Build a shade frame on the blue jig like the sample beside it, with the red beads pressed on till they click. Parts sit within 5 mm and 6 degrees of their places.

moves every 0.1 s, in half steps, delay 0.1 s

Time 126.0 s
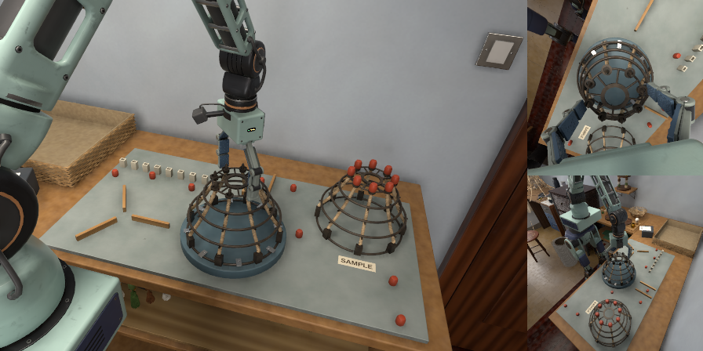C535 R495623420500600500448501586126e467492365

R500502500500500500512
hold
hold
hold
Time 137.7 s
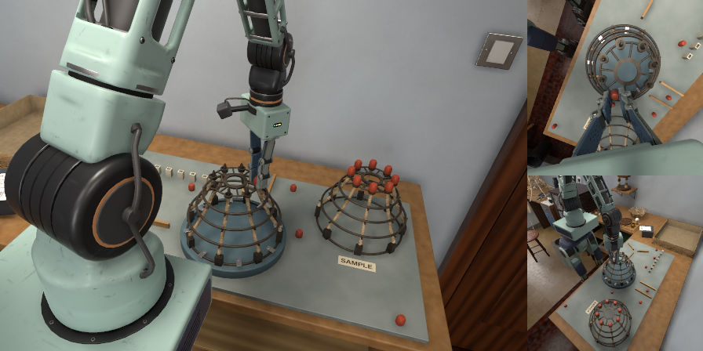C535 R507618418500600500448500586016e485483364

hold
hold
R500498502
R500488500
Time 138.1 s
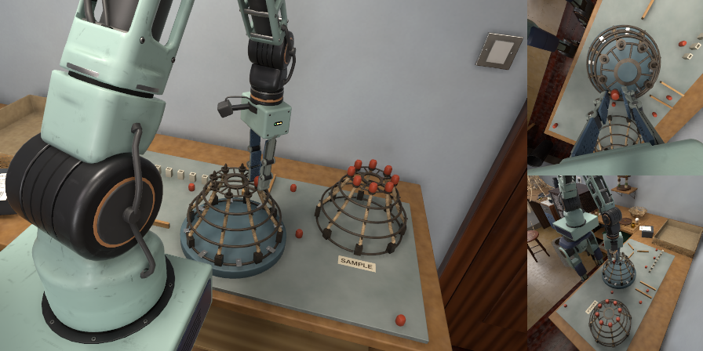C535 R507618418500600499448501585029e485482364

R500476500
R502468500
R510468503500498500500
R529486508500492500500
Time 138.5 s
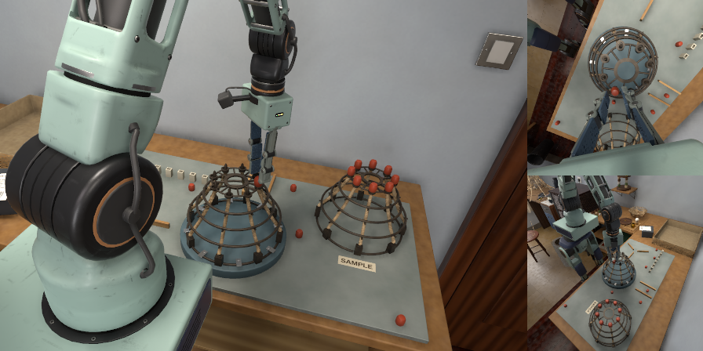C535 R508612418500600499448500585029e484481361

R550510516500486500500
R569542517500484500500
R577566518500482500500
R573586517500482500500
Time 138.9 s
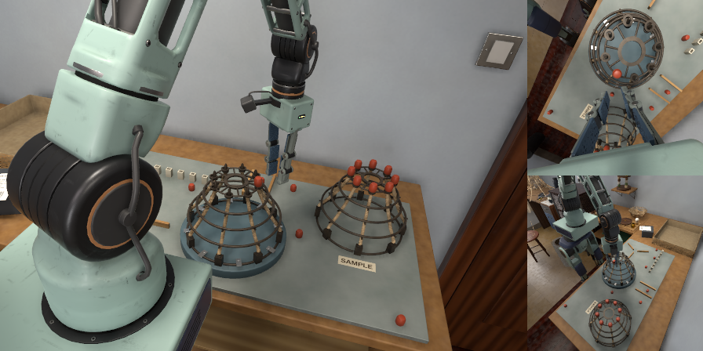C535 R522619421500600499438501578029e493487367

R564596514502482500500
R556604509502484498500
R545604508502488498500
R529592506
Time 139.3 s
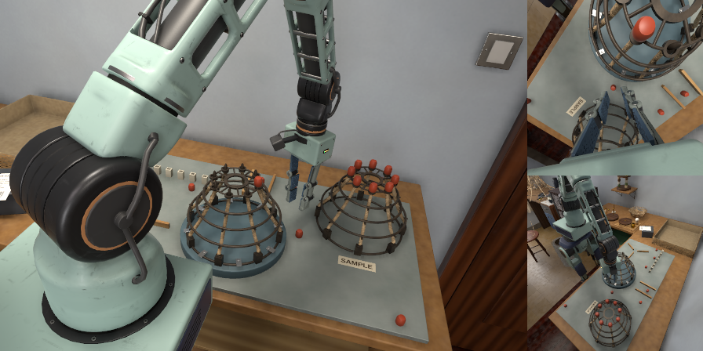C535 R533638423499600499430500571029e504499375

R518578502502496498500e534554526
R506554501e520536516
R500536500
R500520500
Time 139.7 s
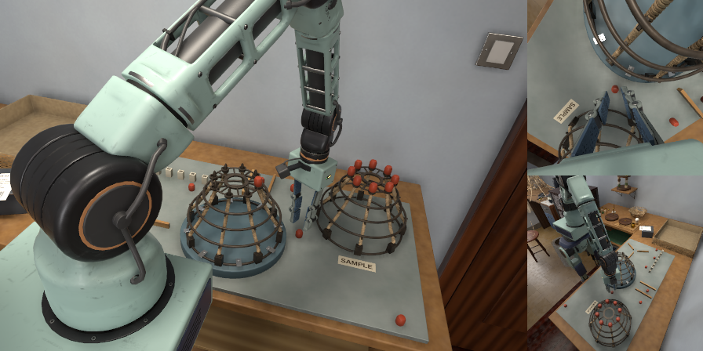C535 R537654424500600499428501569029e512512381

R500510500
hold
hold
hold
R500508500
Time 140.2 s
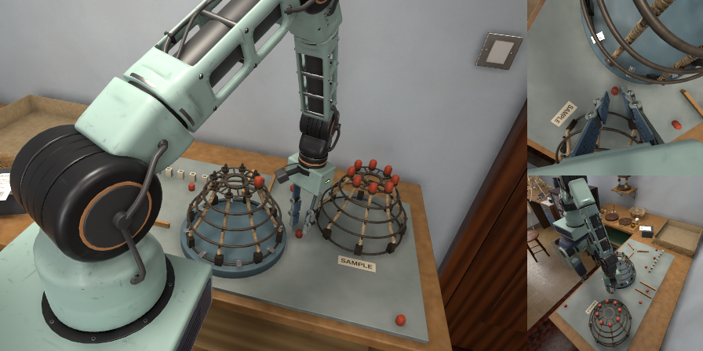C535 R537655424500600499428501569029e512513382

R500516500
R500524500
R502526502
R500522500
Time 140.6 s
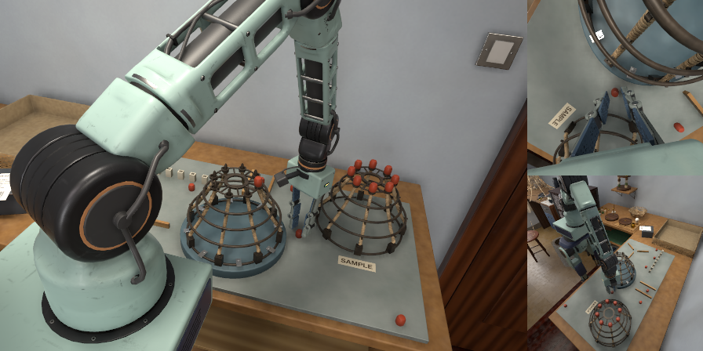C535 R537658424500600499428501569029e512515383

R500514500500500500471
hold
R500502500
hold
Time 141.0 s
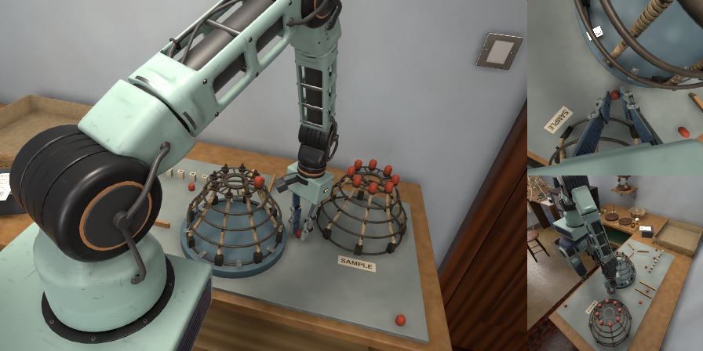C535 R537662424500600499428501569018e513518384

hold
hold
R500498500
R500488500
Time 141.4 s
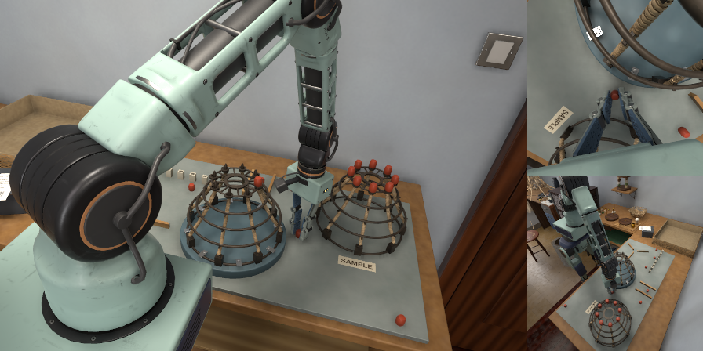C535 R537662424500600499428501569017e513518384

R498472500
R496450501
R490430501
R474408501
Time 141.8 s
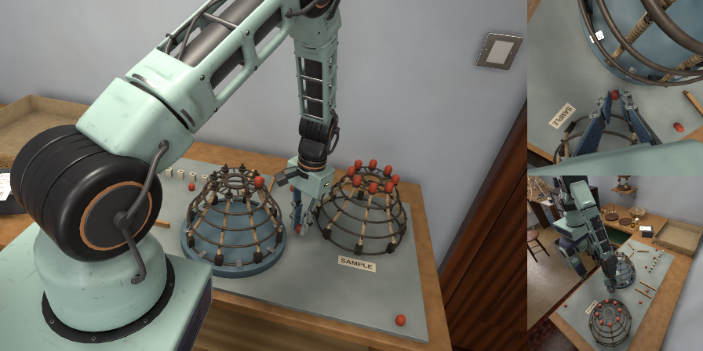C535 R536653424501600500428501569017e510509381

R458394503
R446388505
R438390506
R432394507
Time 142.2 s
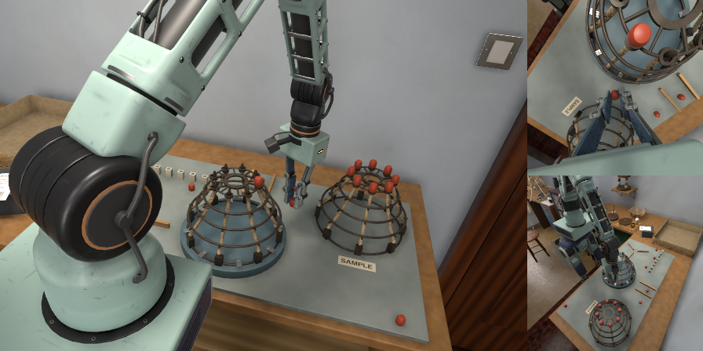C535 R527631425501600500428501569017e498493372

R428400507
R430410507
R438430506
R454462506498500502500
